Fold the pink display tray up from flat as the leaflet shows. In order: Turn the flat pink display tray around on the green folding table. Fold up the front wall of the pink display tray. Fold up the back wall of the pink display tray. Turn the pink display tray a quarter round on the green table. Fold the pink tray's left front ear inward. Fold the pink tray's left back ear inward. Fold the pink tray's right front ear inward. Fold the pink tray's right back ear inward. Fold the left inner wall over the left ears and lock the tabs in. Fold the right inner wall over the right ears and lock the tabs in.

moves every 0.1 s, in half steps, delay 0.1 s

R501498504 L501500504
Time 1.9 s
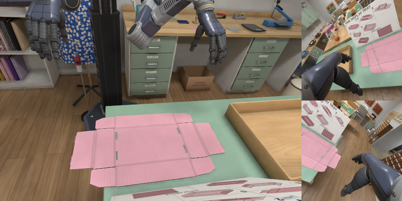C539 R434559373502600499510498401096t515488623i521606624m504606625r487607622l472604602e357535410 L547567397498600495453504588096t515512623i521394624m504394625r487393622l472396602e489571443

Re505512494
R501498502e516530484 L501498502
Re522540480 L501498502
hold
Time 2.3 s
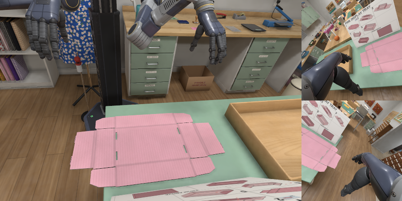C539 R434558373502600499510498400096t515488623i521606624m504606625r487607622l472604602e359541408 L547567397498600495453504588096t515512623i521394624m504394625r487393622l472396602e489571443

hold
hold
hold
hold
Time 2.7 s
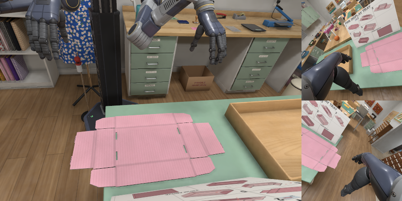C539 R434558373502600499510499400096t515488623i521606624m504606625r487607622l472604602e360542407 L547567398498600495453504588096t515512623i521394624m504394625r487393622l472396602e489571443

hold
B503500499
B512500496
B524500493
B530500492
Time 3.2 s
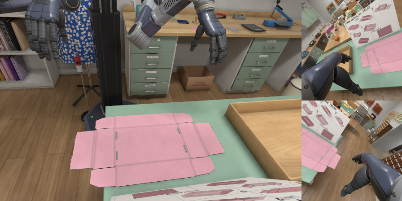C539 R434558371502600498509498400096t515488623i521606624m504606625r487607622l472604602e361542404 L548566395499600494454505589096t515512623i521394624m504394625r487393622l472396602e491571438

B526499493
B515499496
hold
hold
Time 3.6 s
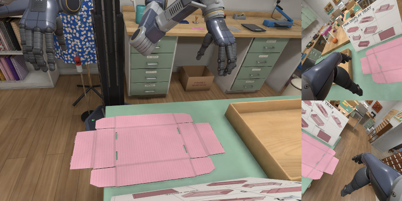C539 R437559360502600499507499400096t515488623i521606624m504606625r487607622l472604602e362542398 L551568382498600496455503589096t515512623i521394624m504394625r487393622l472396602e493571431

hold
hold
hold
R503502498
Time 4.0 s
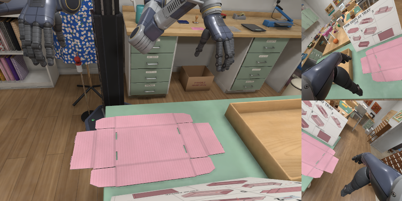C539 R435558363502600498507498400096t515488623i521606624m504606625r487607622l472604602e362541398 L549566385498600494455504589096t515512623i521394624m504394625r487393622l472396602e493571431

hold
hold
hold
hold
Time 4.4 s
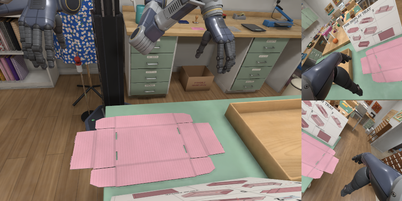C539 R436559362502600499507498400096t515488623i521606624m504606625r487607622l472604602e362542398 L550567384498600495455504589096t515512623i521394624m504394625r487393622l472396602e493571431

R503506501e502508499 L503508501e502506499
R501520502e502522499 L501522502e502522499
R501536504e502538499 L499536503e502538499
R501544504e502546499 L501544504e500544500
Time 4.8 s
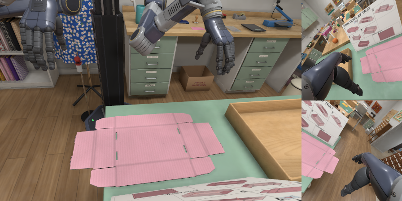C539 R436562362502600499507499400096t515488623i521606624m504606625r487607622l472604602e362546398 L550570384498600495455504589096t515512623i521394624m504394625r487393622l472396602e493576431

R501544502e502546499 L502544503e500544500
R501534502e502538499 L501536502e502538499
R502520503e502522499 L501520502e502524499
Re502506499
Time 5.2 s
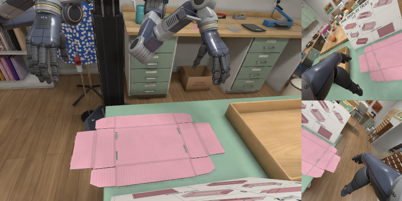C539 R436571362502600499507499400096t515488623i521606624m504606625r487607622l472604602e362554398 L550579384498600495455504589096t515512623i521394624m504394625r487393622l472396602e493584431

R501498504
L501500504
hold
hold
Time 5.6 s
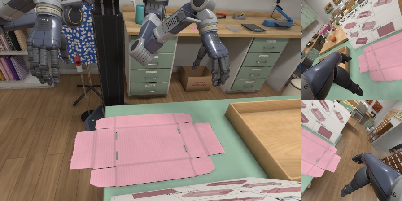C539 R436571362502600499507498400096t515488623i521606624m504606625r487607622l472604602e362554398 L550579384498600495455504589096t515512623i521394624m504394625r487393622l472396602e493584431

hold
Li501500500r500508501l500501501
Li502500500m501500500r500538496l502520507
Lm502500500r502563471l505552499
Li502500500r502555450l507563471
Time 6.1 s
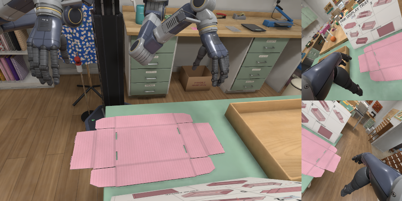C539 R436571362502600499507498400096t515488623i521606624m504606625r487607622l472604602e362554398 L550579384498600495455504589096t515512623i522395624m504394625r487417621l473407607e493584431

Lr502528451l505543452
Lr501505472
Ll501500484
Lr500500497l501500498
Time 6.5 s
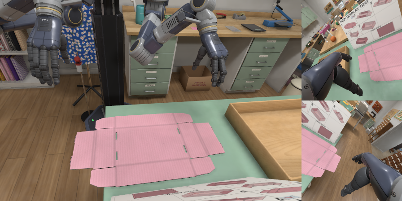C539 R436571362502600499507498400096t515488623i521606624m504606625r487607622l472604602e362554398 L550579384498600495455504589096t515512623i524395624m506394625r490460568l478461563e493584431

Lr500500498l501500498
Ri501500500r500492501l500499501 Ll500500498
Ri502500500m501500500r500462496l502480507
Rm502500500r502437471l505448499 Ll500500499
Ri502500500m502500500r502445450l507437472
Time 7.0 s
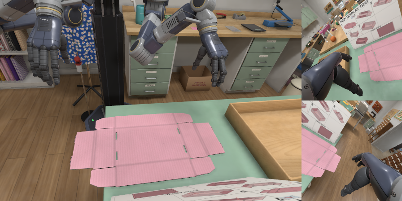C539 R436571362502600499507498400096t515488623i523605624m505606625r487568617l474582609e362554398 L550579384498600495455504589096t515512623i524395624m506394625r490460566l479462561e493584431

Rr502472451l505457452
Rr501495472
Rl500500481
Rr500501497
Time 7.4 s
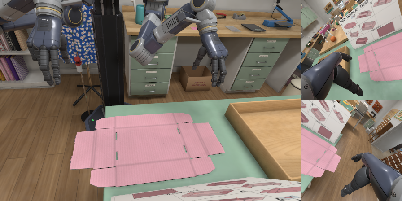C539 R436571362502600499507498400096t515488623i524605624m506606625r490540569l478539563e362554398 L550579384498600495455504589096t515512623i524395624m506394625r490460566l479461560e493584431

R520512484492490498500t500508501i500489501m500492500r500500498l501500498 L474510501494508499500t500492501i500511501m500508500
R552536449475472495500t500512501i500485501m500488500 L426530495484522499500t500488501i500515501m500512500
R572554425463460492500t500512501i500487500m500488500e506568498 L394544491477532499500t500488501i500514500m500512500
R580558418459456490500t500512500i500489500m500488500 L387546491474534498500t500488500i500511500m500512500
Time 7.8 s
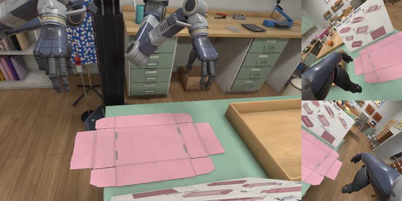C539 R445578351507598484524483405080t515499624i524591625m506596625r490540566l479539560e363562398 L536585382498599485469514594080t515501624i524409625m506405625r490460566l479461560e484592437

R582558419459454490500t500512500i500495500m500488500 L388546493474534498500t500488500i500505500m500512500
R582558419457454491500t500506500i500494500m500490500e517580507 L388548493474536498500t500494500i500506500m500506500e449568581
R581560417457454491500t500505500i500496500m500495500e522570507 L387548491474536498500t500495500m500505500
R580560418457454491500t500505500i500497500l500500499e529554499 L387548491476534500500t500496500l500499499
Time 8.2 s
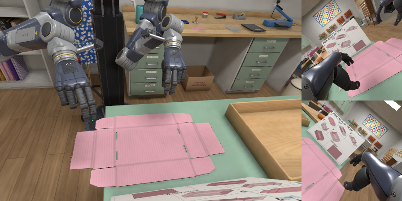C539 R461589334520591463549458424061t515508624i524585625m506584625r490540566l479539560e366575398 L514594379494595469491530595062t515492624i524416625m506414625r490460566l479461560e474604450

R576558420460458491500t501516499i499493500m500494499r500500498l500500498e534532489 L395546492477532499500t501484499i499507500m500508499r500500498l501500498
R570554429464462491500t500503500i500498500m500498500r500500499l500501500e537500477 L407540492479530498500t500496500i500503500m500502500r501500500l500500499
R565550436467464491500t500497500i500501500m501500500r500500501e543456460 L414538492480528499500t500502500i500499500r500500501
R556544437467468491500m500503500r500500501l500500501e560418446 L418536494481526501500r500500501
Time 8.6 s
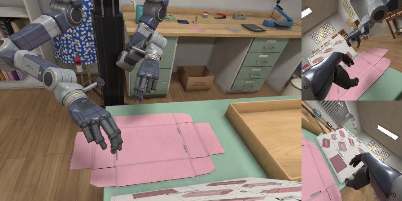C539 R480603316541576449566437460051t515515624i524580625m506581625r490540565l479539559e375577393 L489605376486588455516547587050t515484624i524420625m506419625r490460566l479461559e472619473

R548536435469472490500m500502500e583432447 L423534495483524500500
R547532441473472492500e604472457 L429530496484522499500
R539528458479476495500 L444524497487518499500
R526518475486484497500 L464514498490512500500
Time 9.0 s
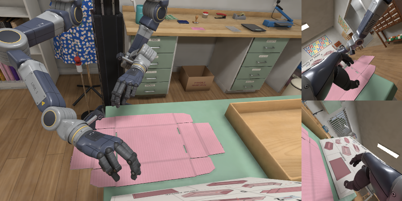C539 R491610303556562445568428487057t515511624i524583625m506583625r490540566l478539560e394568384 L473611374479583448530556577056t515489624i524417625m506418625r490460566l478461559e476624483

R514506488492494498500 L481506501
hold
hold
R499498503500500500500
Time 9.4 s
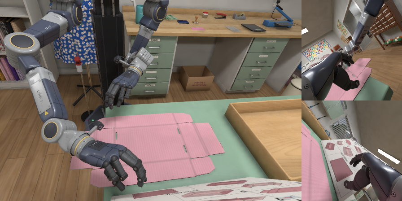C539 R492611301558560445568427492057t515511624i524583625m506583625r490540566l478539560e399570383 L470612374477582447532558575056t515489624i524417625m506418625r490460566l478461559e477625484

hold
hold
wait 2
R501496504
R502496506 L501498504
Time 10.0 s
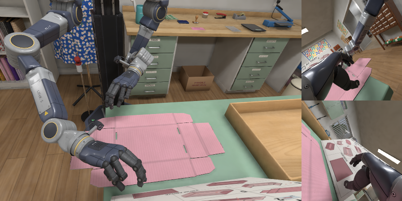C539 R492611301558560445568427492057t515511624i524583625m506583625r490540566l478539560e399570383 L471612374477582447532558575056t515489624i524417625m506418625r490460566l478461559e477625484

hold
hold
hold
R497524507 L501526502
R494548509 L500550500
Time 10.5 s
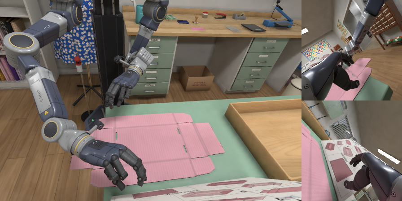C539 R492611301558560445568427492057t515511624i524583625m506583625r490540566l478539560e398569383 L471612374477582447532558575056t515489624i524417625m506418625r490460566l478461559e477625484

R496550508 L501550497
R500536507 L501536497498500501500
R502518506 L501518502
L499510503
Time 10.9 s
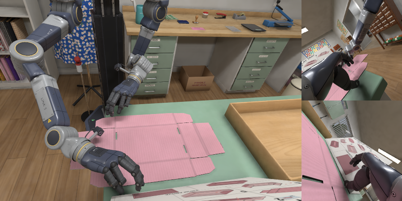C539 R491620302558560445568427492054t513514624i524583625m506583625r490540566l478539560e400576385 L471621373477581446532559575053t515486624i524417625m506418625r490460566l478461559e482628488

R501506502501500502500 Lt500505500
Rt503495501 Lt500506501
R502504503t504493501 L501506497t500507501
R504500512t504492501 L502502492t500508501
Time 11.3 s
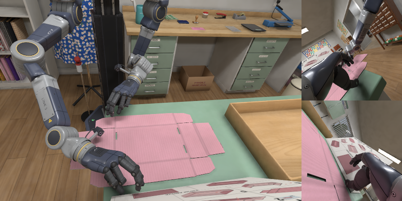C539 R491621302558560445568427492052t513515624i524583625m506583625r490540566l478539560e400576385 L471621373477581446532559575052t515485624i524417625m506418625r490460566l478461559e482628488

R505494521t505491500 L501500487498498501500t500508500
R502496520 L501500487t499507500
R499498516t505492500 L502502489t499506500
L503504493497500499500
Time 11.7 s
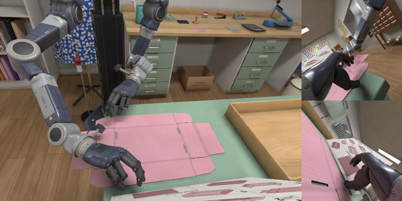C539 R492620306558560445568427492056t515512624i524583625m506583625r490540566l478539560e396576385 L471620371477581446531559575058t517490625i524417625m506418625r490460566l478461559e480626486

Lt498504500
Lt497503500
Lt496503500
Lt496502500 B499500500
B491500500
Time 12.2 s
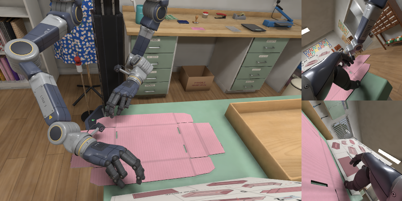C539 R492619306558560445568427492057t515511624i524583625m506583625r490540566l478539560e396576385 L471620370477580445530559574058t517491625i524417625m506418625r490460566l478461559e480626486

Lt495502499 B477500500
B467500500
B467500500
Rt507491500 Lt500505500 B478500500
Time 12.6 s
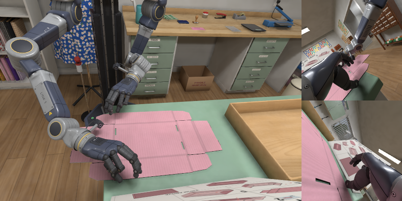C539 R487619315558560445568427492057t513511624i524583625m506583625r490540566l478539560e390576396 L467620380477581445531559574057t513490624i524417625m506418625r490460566l478461559e476627497

Rt506495500
Rt505498500 Lt501499501
Rt504499500 Lt500498501
Rt504497500 L502506499t499498501
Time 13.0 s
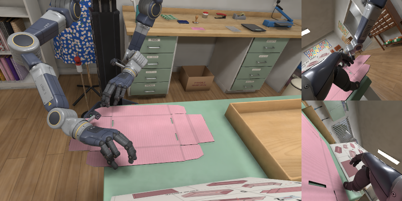C539 R486619319558560445568427492058t516510624i524583625m506583625r490540566l478539560e390576398 L465620383477580445530559574059t516491624i524417625m506418625r490460566l478461559e475626498

Rt504496500
hold
Rt504495500 Lt497500500
hold
Rt503495500
Lt497499499
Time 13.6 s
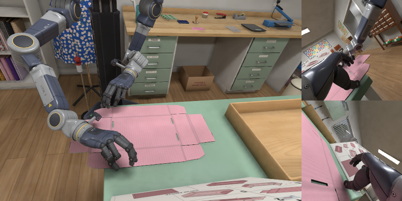C539 R486619318558560445568427492057t516511624i524583625m506583625r490540566l478539560e390576398 L465620383477581445531559575057t516490625i524417625m506418625r490460566l478461559e475627498

R490502514 L507504510
R473502531503500498500 L518504529502504499500
R454500546508500497500t504494500 L530502547
R444498556515498497500 L542502556502502499500t496501500
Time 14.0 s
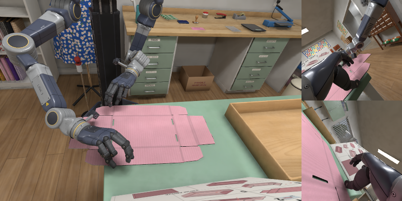C539 R480620323559561446567427490056t514512624i524583625m506583625r490540566l478539560e381576400 L469621389477581447532558575057t515489624i524417625m506418625r490460566l478461559e479629502

R441498565521496495500 L549500561502502499500
R441500573524496493500t505494500 L557500561
R442500582525498495500e425472535 L564502558
R445502589529498497500 L569502554
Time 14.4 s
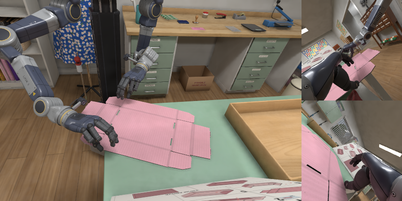C539 R469619336562565456565426482057t514511624i524583625m506583625r490540566l478539560e368574405 L479621400477582448533557575058t513490624i524417625m506418625r490460566l478461559e489631510

R451502597527496501500t506495500 L572500548t500498500
R460502603522492504500 L573500539
R471502605518490509500 L570500531t502498501
R480502604514488513500t505497500 L569500523
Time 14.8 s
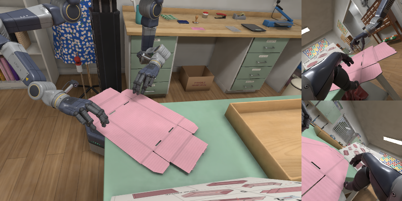C539 R459620357562572470567431471060t515508624i524583625m506583625r490540566l478539560e353567414 L494621409477582448533557575057t512490624i524417625m506418625r490460566l478461559e499632518

R490504602509488513500t505499500 L565500516t503498501
R497502594506488513500t504500500 L559500508t503498500e449498440
R500502585505488511500t504501500 L550500502t504498500e448494429
R503502571504492509500t503501500 L539498500e463490433
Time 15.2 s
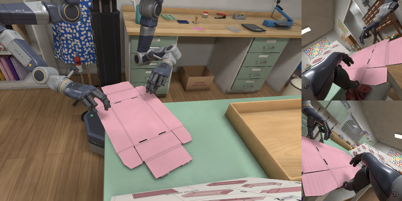C539 R456621380556580480576441474060t517508624i524583625m506583625r490540566l478539560e345558422 L509621412477582447533557575057t514489625i524417625m506418625r490460566l478461559e490631508

R500498549503496505500t503502501 L533496502e478490447
R491494518t502502501 L527494508e490492461
R500482486497506492500 L524490510494502502500
R531466461491518480500t498502500e494582516 L518488509487504506500t499500500
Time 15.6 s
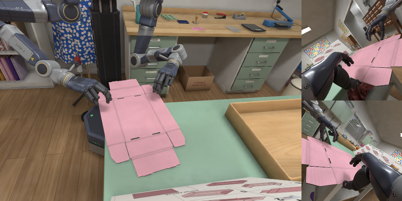C539 R455620386555582482578442475058t519510625i524583625m506583625r490540566l478539560e344556424 L515620412476582447533558575055t516488625i524417625m506418625r490460566l478461559e487630501

R554460455489524474500t497501500e506650530 L516488509482506510500t499501500
R565474474493522483500 L516488509481506508500
R567490495495520493500t498500500 L513490508485504506500
R569498505499518498500 L513492508487504506500
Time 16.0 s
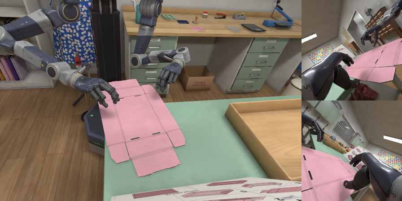C539 R469614378561572467563430466057t516511625i524583625m506583625r490540566l478539560e349592432 L518617413469572438532569564056t516489625i524417625m506418625r490460566l478461559e488630499

R576500508500520500500e610652543 L513498508486506507500
R589502509499524503500e632628533 L513508508486508507500
R593502508499526503500e643600530 L513514508487508506500
R572502509501520502500e615566532 L512514506492506506500
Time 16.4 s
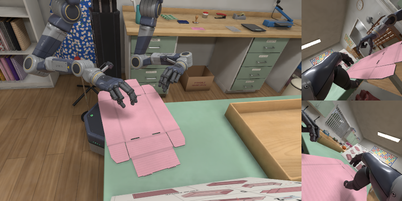C539 R485614379555573459559431457057t515511625i524583625m506583625r490540566l478539560e368615438 L520618414463565433531576557056t516489625i524417625m506418625r490460566l478461559e488630497

R542502508501512502500e571536526 L505514507495506503500
R518500505
L498502501
hold
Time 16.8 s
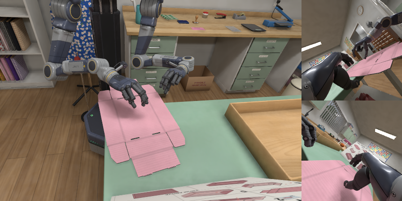C539 R493615380551574456556432452057t515511625i524583625m506583625r490540566l478539560e385625443 L521620415459561432532579553056t516489625i524417625m506418625r490460566l478461559e489629496

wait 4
L498500501
hold
hold
hold
R490518510500508500500 L494512502498508501500
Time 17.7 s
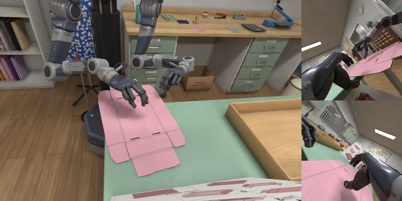C539 R493614380551573456556432452057t515511625i524583625m506583625r490540566l478539560e385625443 L521620415460562432532579553056t516489625i524417625m506418625r490460566l478461559e489629496

R481536515499516498500 L488526501498514501500
R487542514499512498500 L486530500500510500500
R497538507 L479526498
R500532500t500496500 L459516487
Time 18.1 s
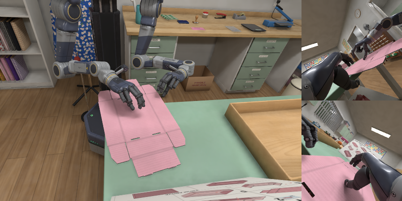C539 R490620382549572451551431449051t515517624i524583625m506583625r490540566l478539560e389630457 L519625415455561435535579550056t516489625i524417625m506418625r490460566l478461559e489629495

Rt500490500 L446502479
Rt500485501 L463484485
Rt500482501 L488468494e492498491
Rt500480501 L498456494
